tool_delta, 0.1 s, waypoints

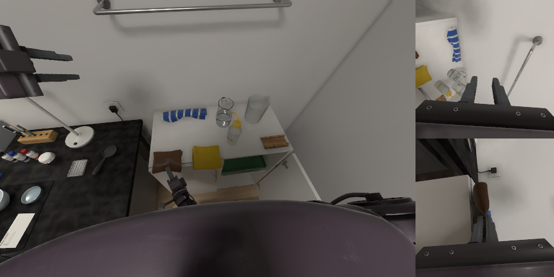R -194 659 238, -53 8 84, -1 -100 9, 3. L -326 183 313, 29 53 80, -7 -82 57, 29. Base. Camera 1040, 0 84 54, 100 0 0

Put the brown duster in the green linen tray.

R500530497504500502499 L500499500502500500500 B500500500
